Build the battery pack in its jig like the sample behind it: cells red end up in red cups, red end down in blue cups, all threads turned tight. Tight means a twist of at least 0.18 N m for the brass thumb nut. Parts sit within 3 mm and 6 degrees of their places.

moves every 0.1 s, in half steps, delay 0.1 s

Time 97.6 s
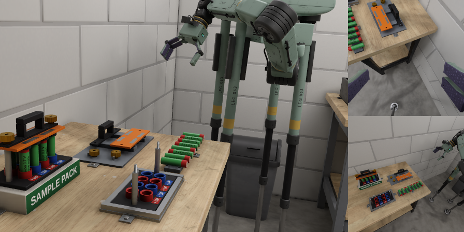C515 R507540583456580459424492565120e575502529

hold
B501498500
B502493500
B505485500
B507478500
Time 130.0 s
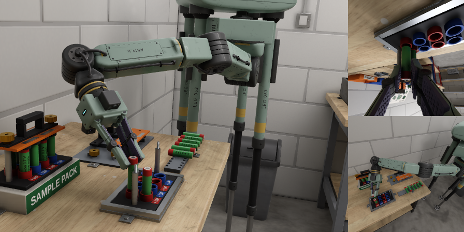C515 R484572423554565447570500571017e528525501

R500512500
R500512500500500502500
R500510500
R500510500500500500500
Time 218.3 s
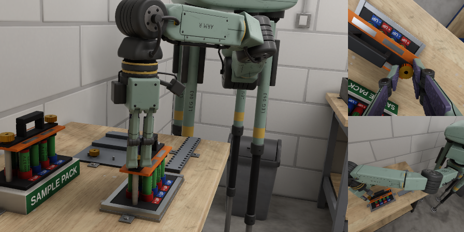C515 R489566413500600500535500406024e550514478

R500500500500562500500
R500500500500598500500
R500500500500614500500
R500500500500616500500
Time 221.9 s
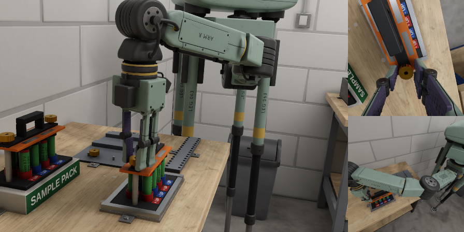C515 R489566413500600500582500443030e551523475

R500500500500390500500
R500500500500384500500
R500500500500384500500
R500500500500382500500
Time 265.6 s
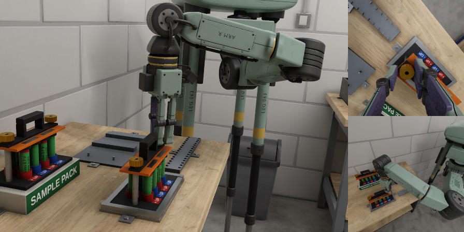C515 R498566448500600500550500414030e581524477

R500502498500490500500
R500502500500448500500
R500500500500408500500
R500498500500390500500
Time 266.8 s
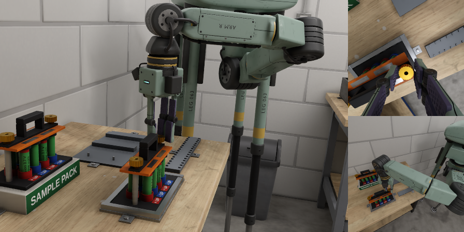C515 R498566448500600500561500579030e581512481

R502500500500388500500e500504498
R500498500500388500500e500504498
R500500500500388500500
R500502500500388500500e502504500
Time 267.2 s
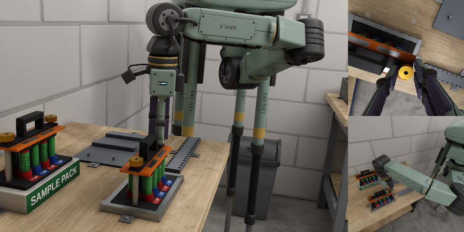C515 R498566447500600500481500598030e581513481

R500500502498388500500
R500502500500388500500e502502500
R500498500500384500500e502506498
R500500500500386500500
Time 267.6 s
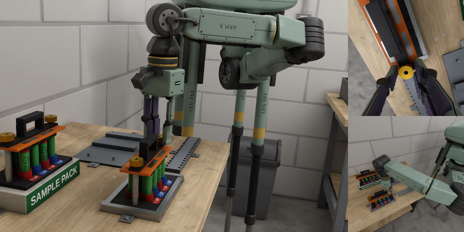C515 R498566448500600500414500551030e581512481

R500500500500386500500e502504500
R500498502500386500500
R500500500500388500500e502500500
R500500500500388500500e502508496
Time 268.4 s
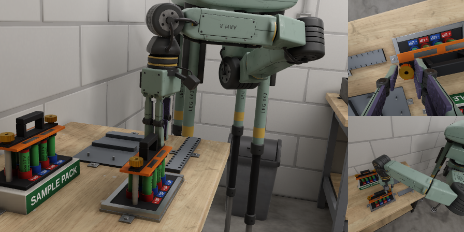C515 R498566448500600500461500408030e581512481

R500500500500480500500
hold
hold
R500500500500500500488
hold
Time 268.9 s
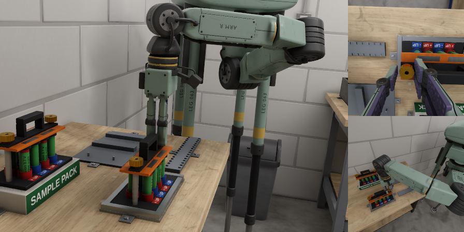C515 R498566448500600500477500403030e581512481

hold
hold
hold
hold
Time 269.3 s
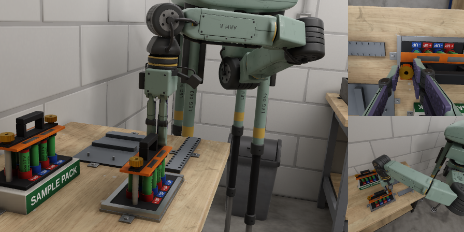C515 R498566448500600500477500403024e581512481

R500500500500500500490
hold
R500500500500512500500
R500500500500552500500
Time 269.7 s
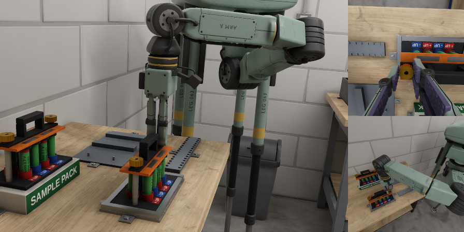C515 R498566448500600500477500403024e581512481

R500500500500592500500e501528490
R500500500500608500500
R500500500500612500500
R500500500500612500500
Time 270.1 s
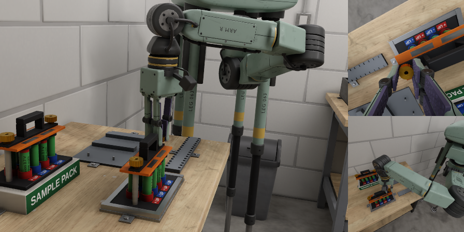C515 R498566448500600500428500431024e582517479

R500500500500616500500
R500500500500614500500
R500500500500614500500
R500500500500614500500e498504498
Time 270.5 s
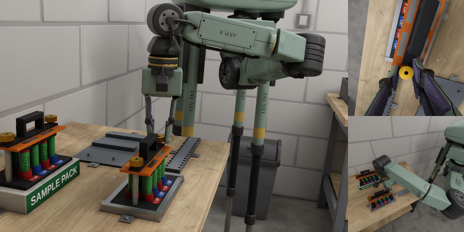C515 R498566448500600500400500508024e581521478

R500500500500614500500
R500500500500612500500
R498500502500614500500e498506498
R498500502500614500500e500486504
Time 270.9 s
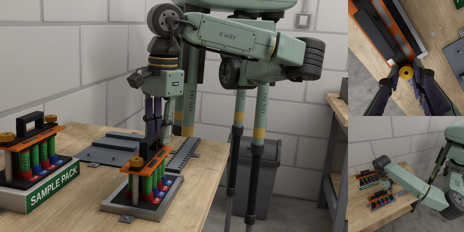C515 R498566447500600500440500580024e581524477

R500500502500614500500
R500500502500612500500
R500500502500614500500e498504498
R498500502500616500500e502488504
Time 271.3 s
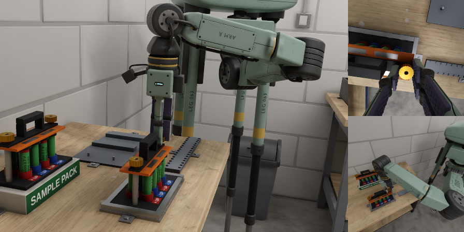C515 R498566447500600500520500598024e581524477

R500500502500612500500
R500500502500614500500
R500500502500612500500e500492502
R500500502500614500500
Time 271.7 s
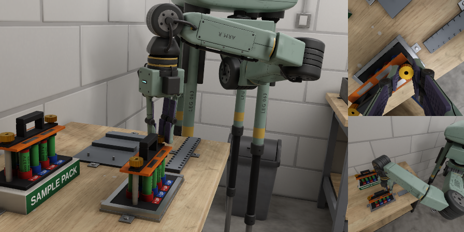C515 R498566447500600500587500549024e581524477

R500500502500614500500
R500500502500612500500e500506498
R500500502500614500500e502486504
R500500502500614500500
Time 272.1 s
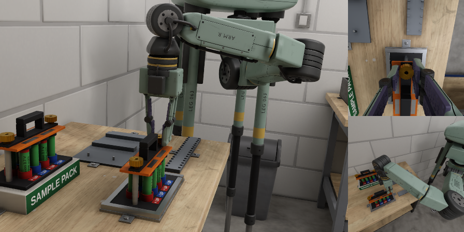C515 R498566448500600500594500467024e581524477

R500500502500604500500
R500500502500562500500
hold
hold
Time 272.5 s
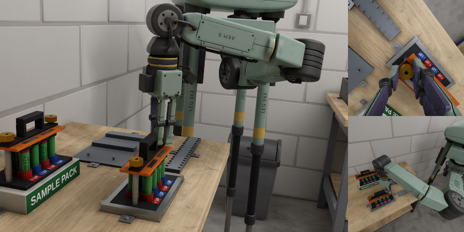C515 R498566448500600500551500414024e581524477

R500500502500500500510
R500500502500500500506
R500500500
hold
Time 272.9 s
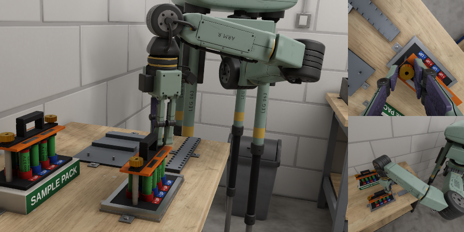C515 R498566448500600500550500413030e581524477

R500500498500498500500
R500500500500470500500
R500500500500424500500
R500500500500396500500
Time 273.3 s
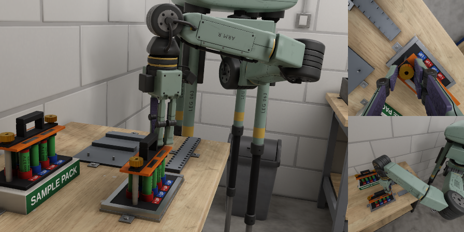C515 R498567448500600500558500418030e581524477

R500500500500388500500
R500500500500388500500
R500500500500386500500
R500498498500384500500e503468512
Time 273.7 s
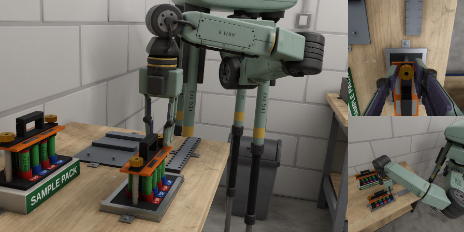C515 R498567448501600500599500485030e581520478

R500500498500388502500
R500500498498386500500
R500500500500386500500e500486506
R500500502500388500500e500500500
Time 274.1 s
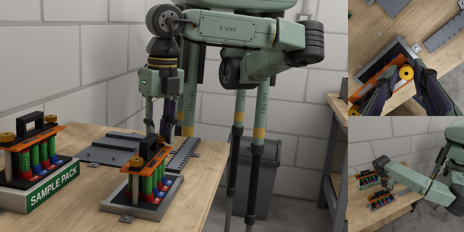C515 R498567447500600500576500565030e581513481

R502500500500388500500
R500498500500388500500e504504500
R500498500500388500500
R500502500500386500500e502498502
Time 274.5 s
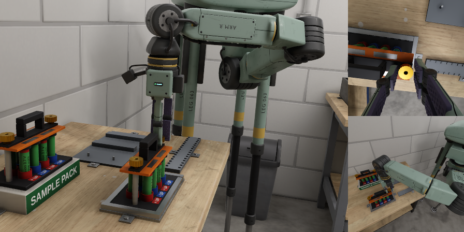C515 R498566448500600500502500600030e581513481

R500500500498388500500e502506498
R500500500500388500500
R500500500500388500500e502504500
R500500500500388500500e500506498
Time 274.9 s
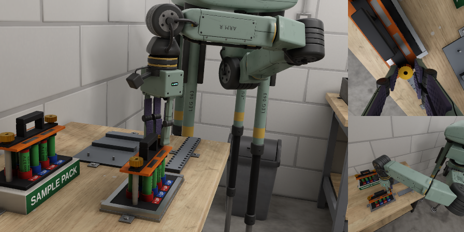C515 R498567448500600500425500567030e581512481

R500500500500386500500
R500500500500386500500e502502500
R500498502500386500500
R500502500500388500500e500504498
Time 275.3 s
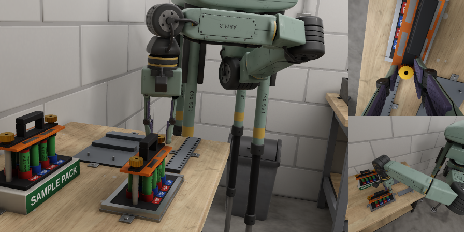C515 R498566448500600500401500488030e581513481

R500500500498386500500e502504498
R500500500500388500500
R500500500500386500500
R498498502500416500500
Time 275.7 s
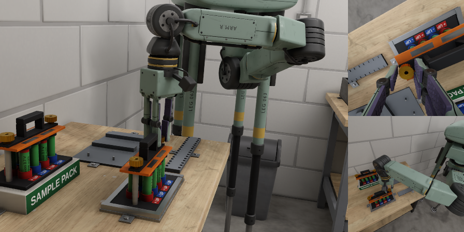C515 R498567448500600500443500418030e581512481

R500500502500462500500
hold
hold
R500500500500500500488
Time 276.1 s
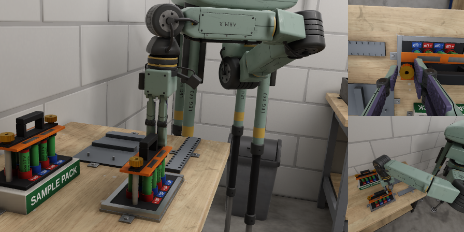C515 R498567448500600500478500402030e581509482

hold
hold
hold
hold
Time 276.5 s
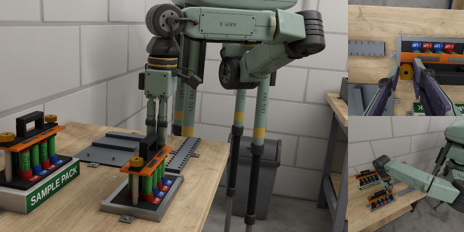C515 R498567448500600500478500402025e581509482

hold
R500500502500502500490
R500500502500530500500
R500500502500574500500
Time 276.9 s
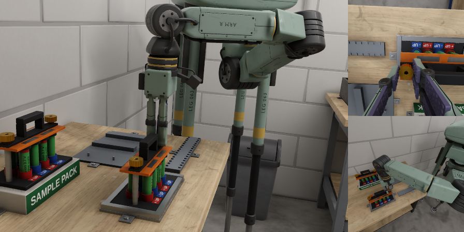C515 R498567448500600500478500402024e581509482

R500500500500604500500e503534488
R500500500500612500500
R500500500500614500500
R500500500500612500500
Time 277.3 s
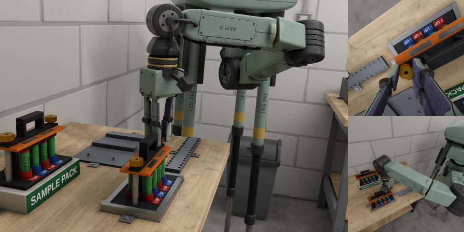C515 R498567448500600500421500438024e582514480

R500500500500612500500
R500500500500614500500
R500500500500612500500
R500500500500614498500
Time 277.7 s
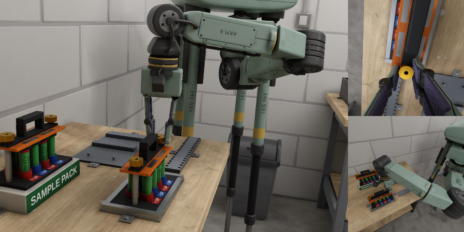C515 R498567448500600500402500518024e582520479

R500500500500614498500
R500500500500612500500e498504498
R500500500500612500500
R498500500500612500500e498504498
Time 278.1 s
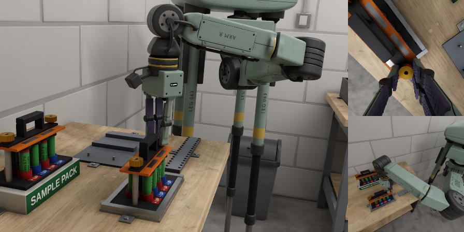C515 R498567448500600500449500586024e581523478

R498500500500614500500
R498500502500614500500e500492502
R498500502500612500500
R500500502500612500500
